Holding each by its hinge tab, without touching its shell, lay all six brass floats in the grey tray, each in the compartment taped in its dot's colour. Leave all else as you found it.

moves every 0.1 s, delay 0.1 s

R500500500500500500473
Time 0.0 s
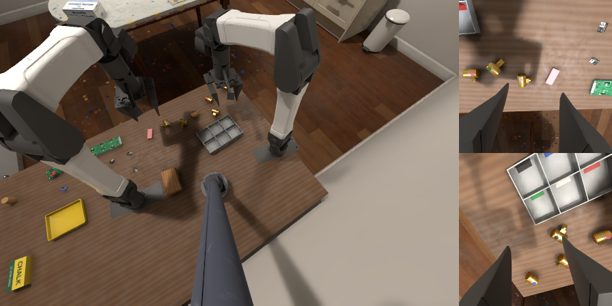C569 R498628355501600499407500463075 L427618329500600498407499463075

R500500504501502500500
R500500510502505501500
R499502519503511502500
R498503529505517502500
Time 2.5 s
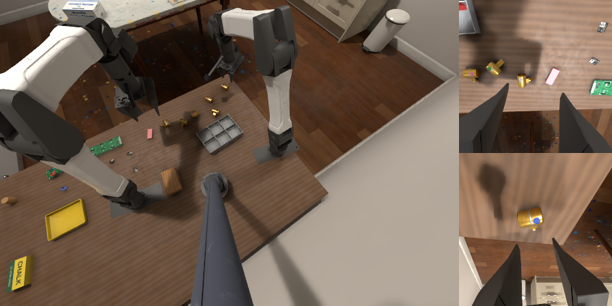C569 R497645404515594530417496555048 L427618329500600498407499463075

R501518500
R501512500
R501507500
hold
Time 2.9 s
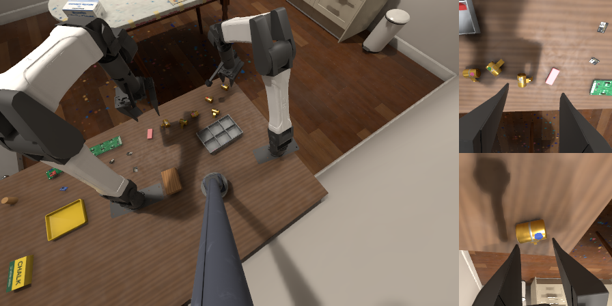C569 R497650404515594530417496555048 L427618329500600498407499463075

hold
R502504500499500499461
hold
hold
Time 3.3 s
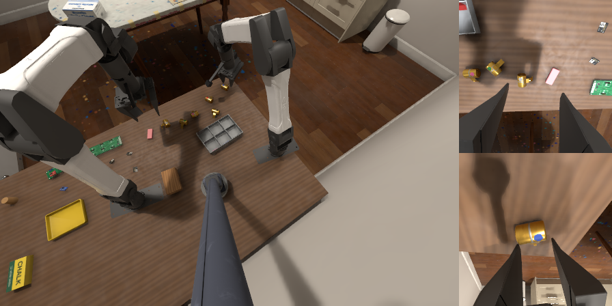C569 R497651404516594529417497555023 L427618329500600498407499463075

hold
R501501501500500500496
hold
R501501500
R501495500
R502488501
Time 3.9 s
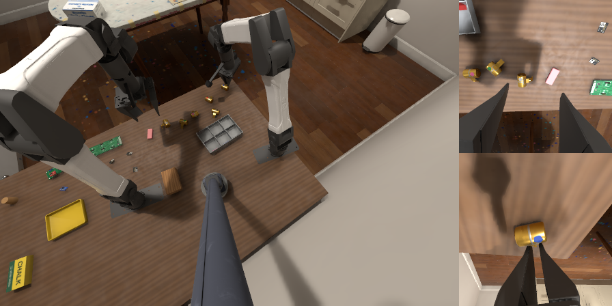C569 R497650403516594529417497555011 L427618329500600498407499463075

R502476501500499500500
R501467497501497500500
R499468480501489500500
R498476461501481500500
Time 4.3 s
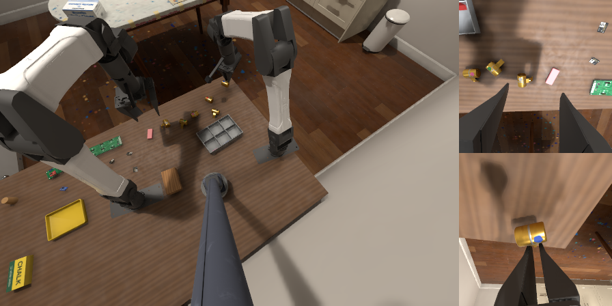C569 R497641401515594530414497551011 L427618329500600498407499463075

R495487447500475500500
R493496442500473500500
R493500441500473500500
R494500440501473500500
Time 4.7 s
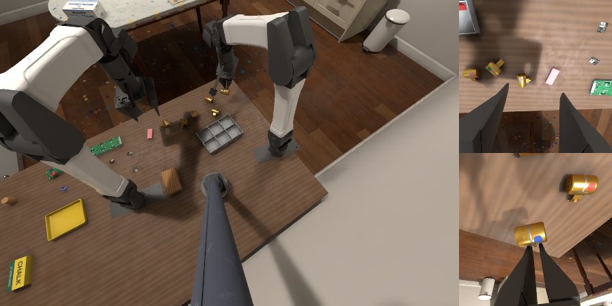C569 R495638379503594533402497518011 L427618329500600498407500463075

R495499440501472500500
R495499439501472500500
R495500440500472500500
R496502441500472499500
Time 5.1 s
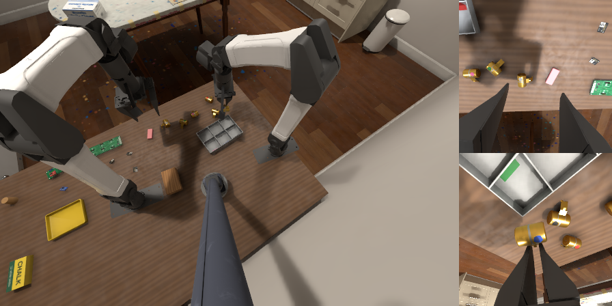C569 R493637355491594533402497480011 L427618329500600498407499463075

R496502440501472499500
R497502442501474500500
R497506452500478501500
R499511467500484500500
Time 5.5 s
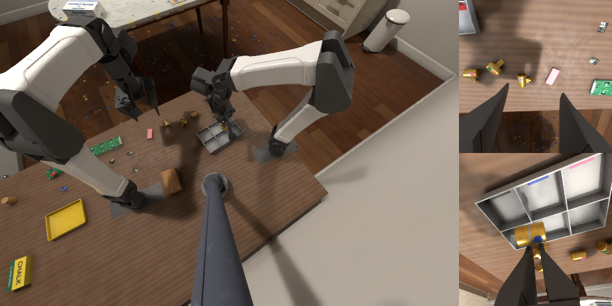C569 R492638333480594528414498448011 L427618329500600498407499463075

R499513482501491500500
R499511493
R499506498
R500502499500499500500
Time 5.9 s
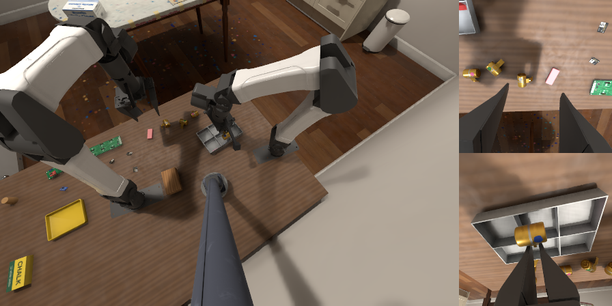C569 R491642328478594527419498442011 L427618329500600498407500463075

R500501500
hold
R500501499
R498502498
R496504497500500501500
R497508497
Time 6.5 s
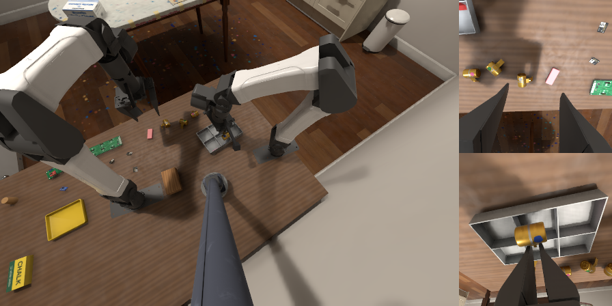C569 R491643328478594527419498441011 L427618329500600498407500463075

R498512498
R500514498
R500513498
R500510499
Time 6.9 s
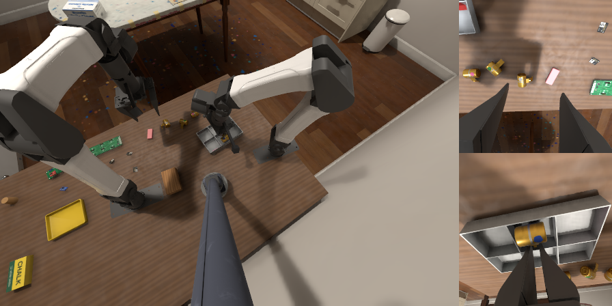C569 R490648327477594527419497441011 L427618329500600498407500463075

R500507500
hold
R500502500
hold
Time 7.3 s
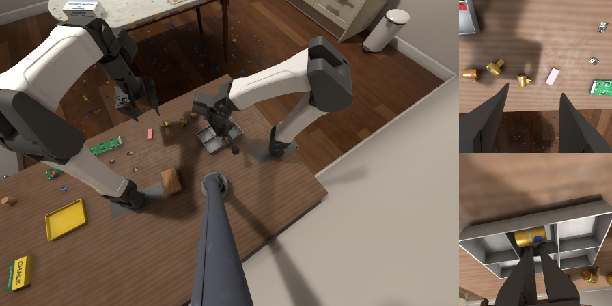C569 R490649327477594527419497441011 L427618329500600498407500463075

hold
R500501500500500500513
hold
hold
hold
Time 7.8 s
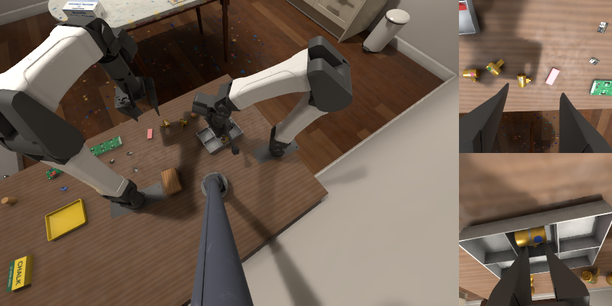C569 R490649327477594527419497441024 L427618329500600498407500463075

R500500500
R500495501
R499488501
R497477503500501500500
R496470507500503501500
R495473523500513501500
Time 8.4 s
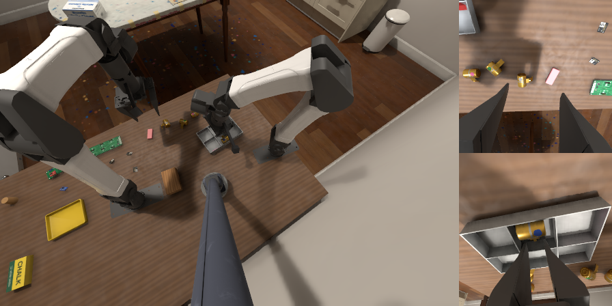C569 R490644328478594527419498442024 L427618329500600498407500463075

R494483540500524501500
R492493550499530500500
R490498552499532500500
R490501552499532500500
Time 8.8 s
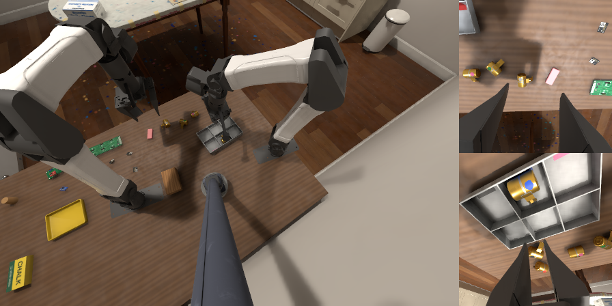C569 R487638343486594532405496470024 L427618329500600498407500463075

R490501554499533500500
R491500554499533500500
R491500552500532500500
R492500552500532500500
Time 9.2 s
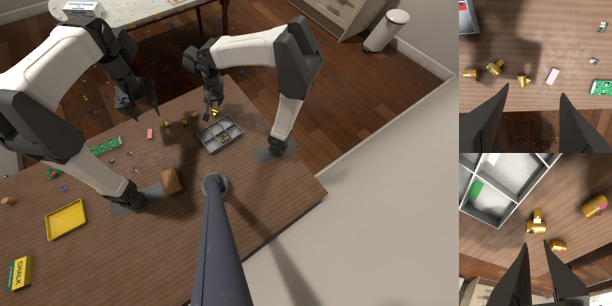C569 R482638364500594534401495513024 L427618329500600498407500463075

R493503549499531500500
R495509540499525500500
R497514528499518499500
R499514515499510499500
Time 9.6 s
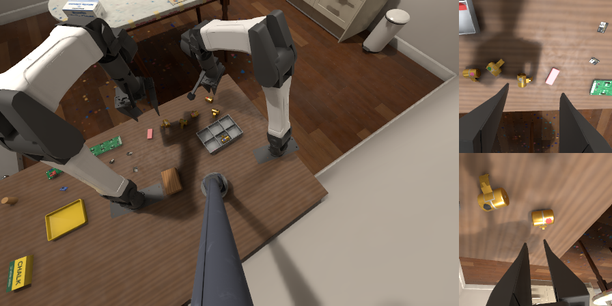C569 R478640381511594531412494548024 L427618329500600498407500463075

R499511507
R501506502
hold
R501503500
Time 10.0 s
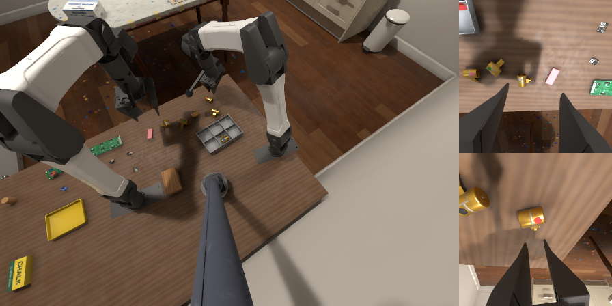C569 R478643383513594530415495553024 L427618329500600498407500463075

hold
R502504501500500499524
R500509501500499499500
R499515502500498499500
R499518502
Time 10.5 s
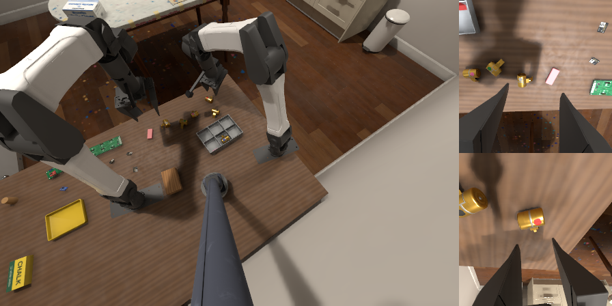C569 R477645383513594530414495552048 L427618329500600498407500463075

R501516501
R501512501
R500508499500499500500
hold
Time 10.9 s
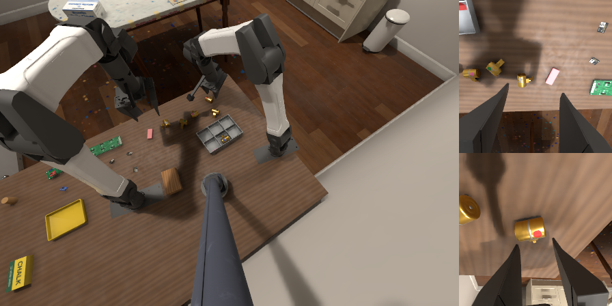C569 R477650384513594531414495551048 L427618329500600498407500463075

hold
hold
R500502500500500499461
hold
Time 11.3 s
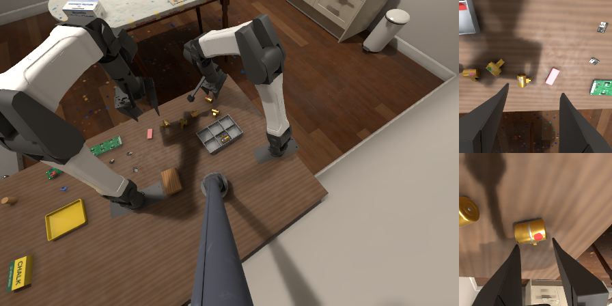C569 R477650383513594531414495551037 L427618329500600498407500463075

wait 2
R500501500500500500497
hold
R500500499500500500497
R501495499500500500497
R500488498500499500497
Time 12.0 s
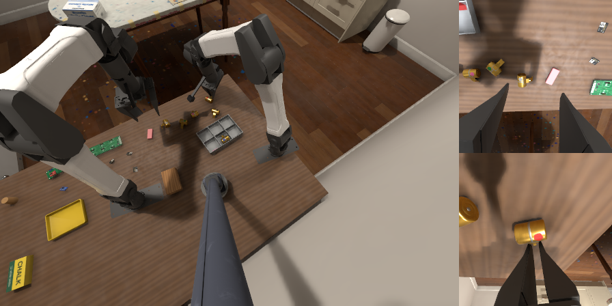C569 R477650384513594531414495551011 L427618329500600498407500463075

R499476499500499500497
R498467498500498500497
R494469484501489501497
R493477467501479501497
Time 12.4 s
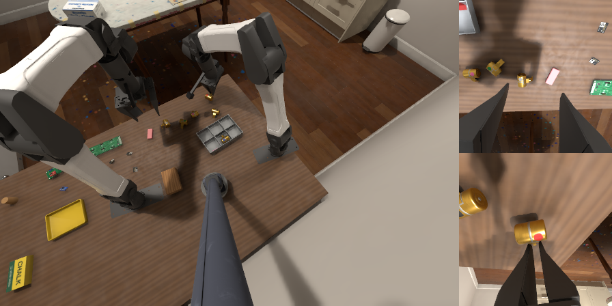C569 R477642382513594530413496549011 L427618329500600498407500463075

R493487455500471500497
R494494452500469499497
R494499452501469499497
R494501450501469500500
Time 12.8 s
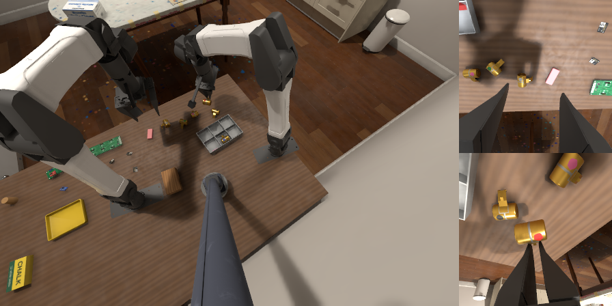C569 R475638365501594533401497513011 L427618329500600498407500463075

R492500450501469500500
R492499451500469500497
R491498452500469500500
R492499453501469500500
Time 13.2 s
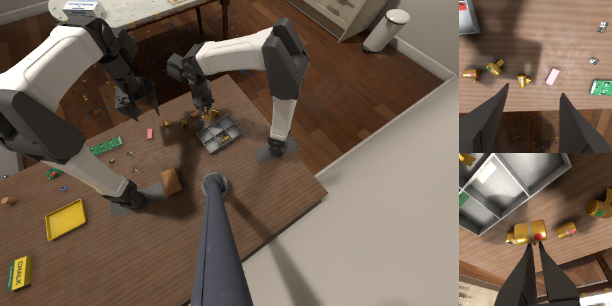C569 R472638346487594532404497471011 L427618329500600498407500463075

R493503460501474500500
R495508470500481500500
R498510483500490500500
R499508492
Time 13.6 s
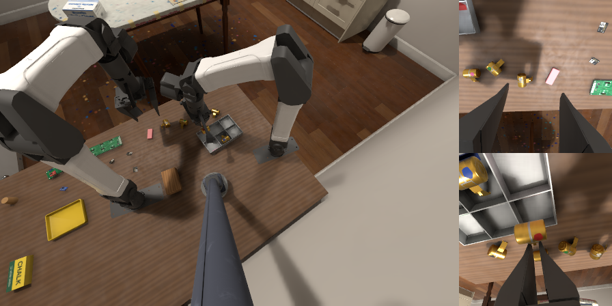C569 R469640332479594527418498443011 L427618329500600498407500463075

R500505497500498501500
hold
hold
hold
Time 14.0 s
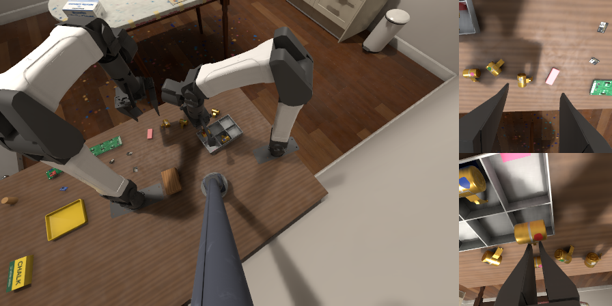C569 R469641331478594526419497442011 L427618329500600498407500463075

R500507498
R501514497
R501518497
R500517498
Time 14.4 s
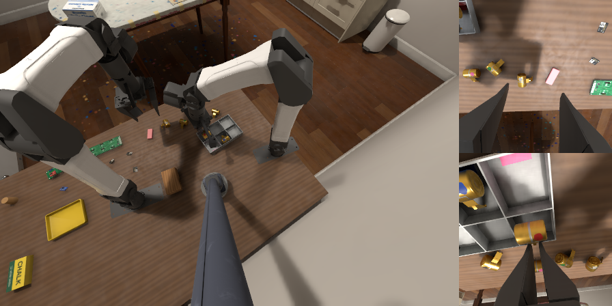C569 R470645330477594527419497441011 L427618329500600498407500463075

R500513498
R500509499
hold
R500503499500500500500
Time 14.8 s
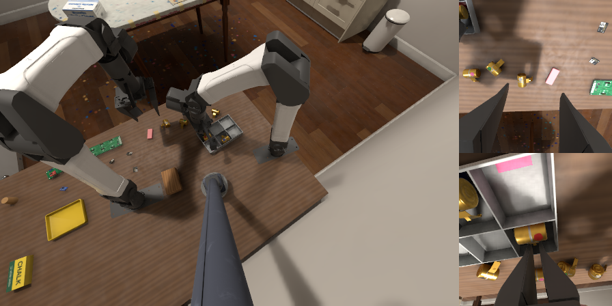C569 R469649330477594526419497441011 L427618329500600498407500463075

R501502499
hold
R501501499500500500513
hold
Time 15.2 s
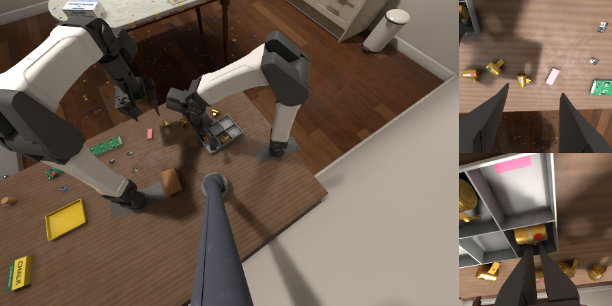C569 R469649330477594526419496441015 L427618329500600498407500463075

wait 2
L499500500
R500495500 L494502498500497500500
R499489501 L488504496500494500500
R498478500 L476506493500490500500
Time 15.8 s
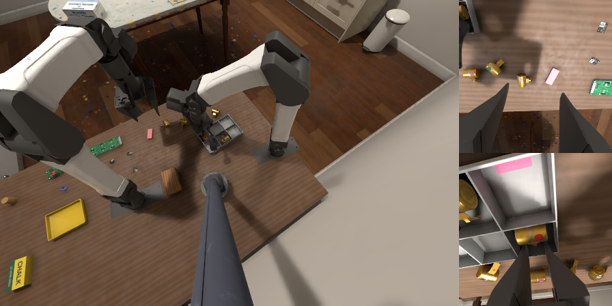C569 R470648330477594526419497441024 L426619329500600498408499461075

R496470503 L466507492500486500500
R490472517 L454510490500481500500
R483479531 L446513488500477500500
R478489543501501500500 L442514487501475500500
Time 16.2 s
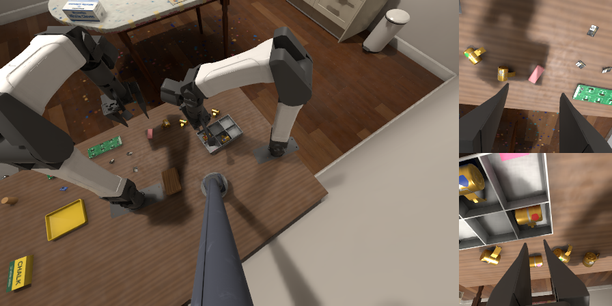C569 R467639334477594527419496441024 L411623325500600498418499442075

R477496548 L445515487501475499500
R477501549500501498500 L457518489500480499500
R478502546 L471521491500487500500
R482508536500501499500 L485519494500493500500
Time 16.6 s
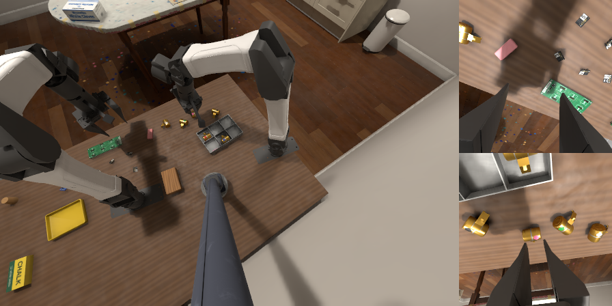C569 R457637352477593528419497442024 L391629321501600499439500420075

R490515523 L495514496
R497516511 L499507498
R499512504
hold
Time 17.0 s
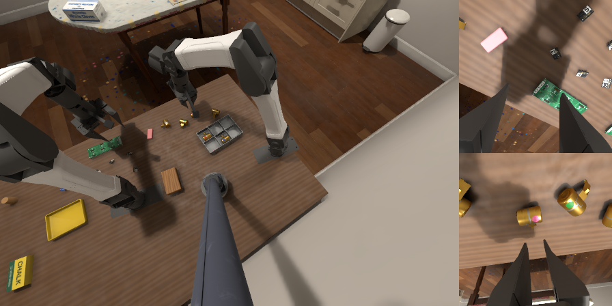C569 R453641360478593528418498443024 L389634319501600499443500418075

R500504501
hold
hold
R502510500499501499524
R502517501499502499500
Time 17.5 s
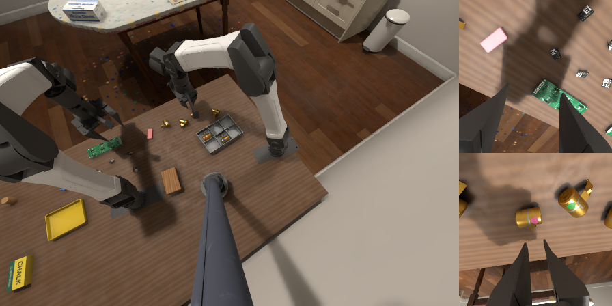C569 R453642360478593528418498443028 L389634319501600499443499418075

R502520500
R501518500500501500500
R501513501
R501509502
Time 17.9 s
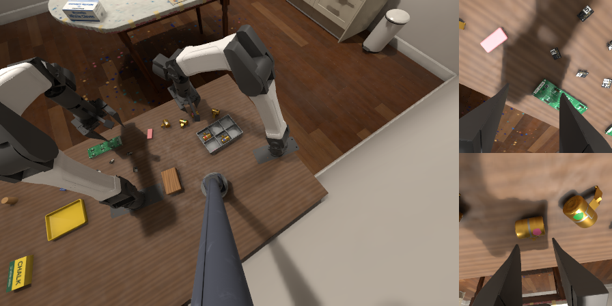C569 R453649360479594528417498444048 L389634319501600499443499418075

hold
hold
hold
R502504501500501499461
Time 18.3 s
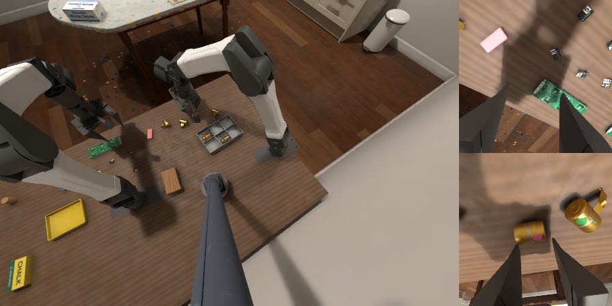C569 R453649360478593528417498444048 L389634319501600499443499418075

hold
hold
hold
R501500500499500500496
R501494500
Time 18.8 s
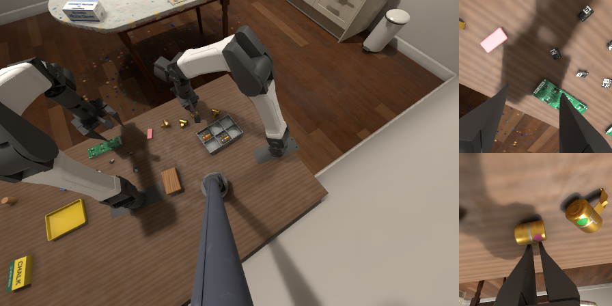C569 R453649360478593528417498444011 L389634319501600499443499418075

R501485500
R500472501
R503467493
R511470478
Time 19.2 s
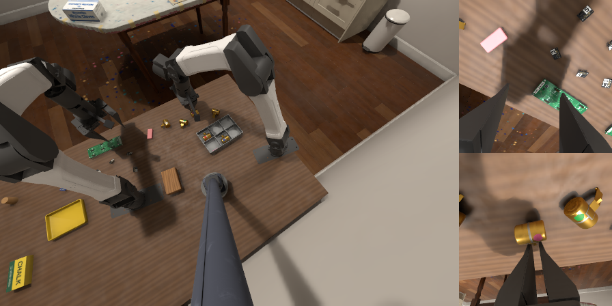C569 R454644360480594527417498444011 L389634319501600499443499418075

R521480464501500501500
R526492454500499501500
R528499450
R529502449500499500500
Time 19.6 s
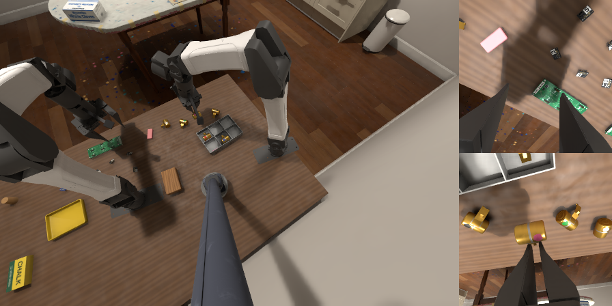C569 R462637345478594527418497443011 L389634319501600499443499418075

R528501449500499501500
R529500449500499501500
R526502457500499501500
R521506466
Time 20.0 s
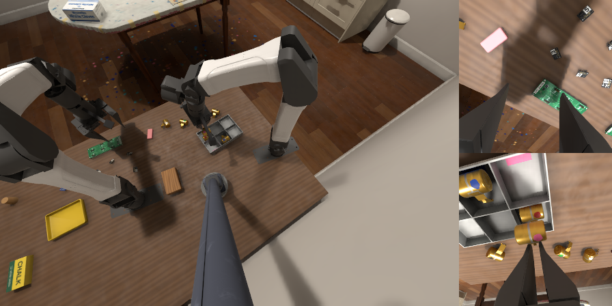C569 R473637325477594526419496442011 L389634319501600499443499418075

R514509479
R506510490
R501507497
hold
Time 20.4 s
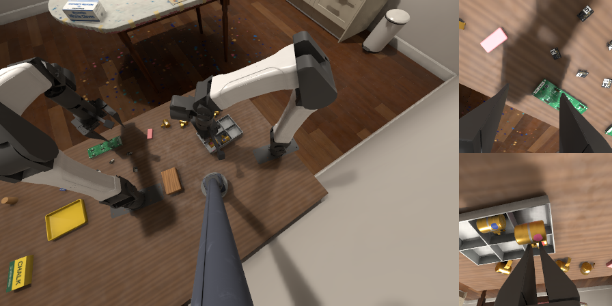C569 R478641318477594526419496442011 L389634319501600499443499418075

hold
hold
R501508500
R501515499
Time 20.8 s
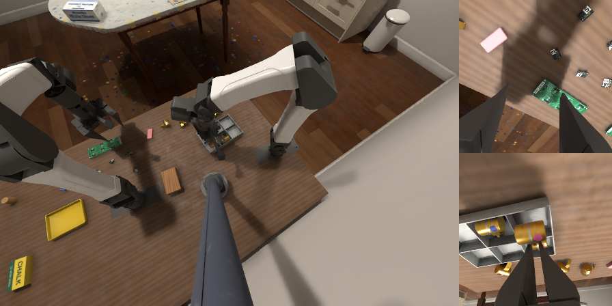C569 R478642318476594526419496442011 L389634319501600499443499418075

R501518499
R500516500
R500512501
R500508500
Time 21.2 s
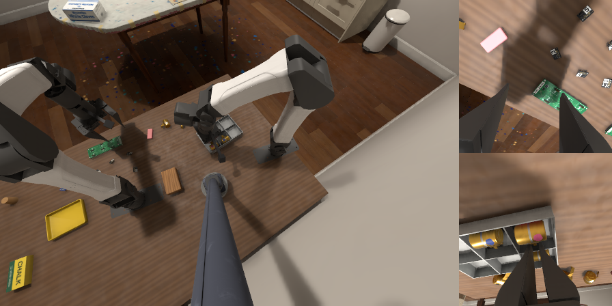C569 R478648318476594526419496442011 L389634319501600499443499418075

R500505499501499500500
hold
hold
R501502501500500500513
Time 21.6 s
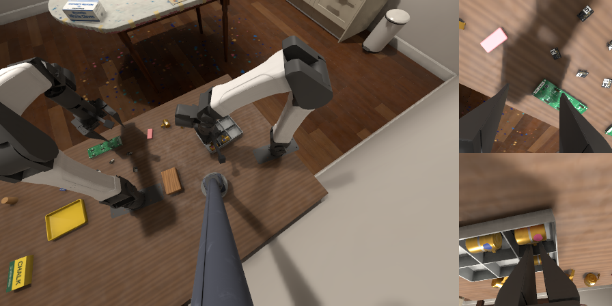C569 R478648318476593526419496441011 L389634319501600499443499418075

hold
hold
hold
R501500500
R500495501
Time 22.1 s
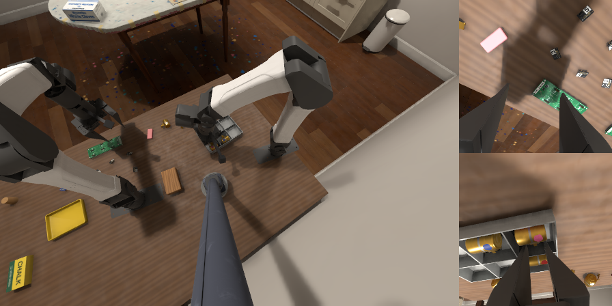C569 R478649318476593526419495441024 L389634319501600499443499418075

R500487502
R498476502500498500500
R496468503500495500500
R490474505500485500500
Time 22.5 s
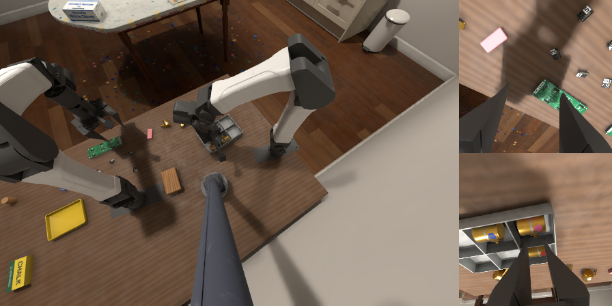C569 R477641319476594526421496439024 L389634319501600499443499418075

R485485508500475499500
R482493509500468499500
R481497510501466499500
R480498510501466499500
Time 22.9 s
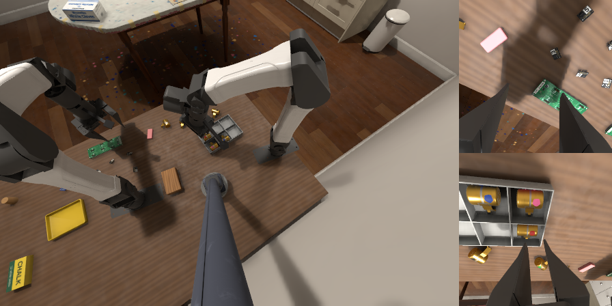C569 R471637322469594515450497413024 L389634319501600499443499418075

R480499510501467499500
R480500510501466499500
R482500510501466498500
R482500510501466498500
